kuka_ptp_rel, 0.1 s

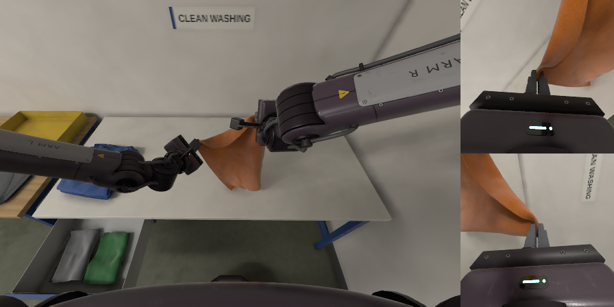R joints 136 26 -131 126 -50 -39 91, 564 -88 1305, 88 8 -48, 48 -2 88, 4. L joints 114 45 -147 126 11 -52 65, 553 115 1194, 88 -24 -42, -47 -60 -65, 3. Torso joints 937. Base. Head 0 50. Camera 134 0 1644, 64 0 -77, 0 -100 0

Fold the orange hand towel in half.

R: PTP_REL {A1 -0.46, A2 3.20, A3 -1.09, A4 1.18, A5 3.68, A6 -1.33, A7 -5.22}
R: GRIP(0.0)
L: PTP_REL {A1 1.09, A2 2.27, A3 -0.60, A4 0.74, A5 1.76, A6 2.73, A7 -6.67}
L: GRIP(0.2)
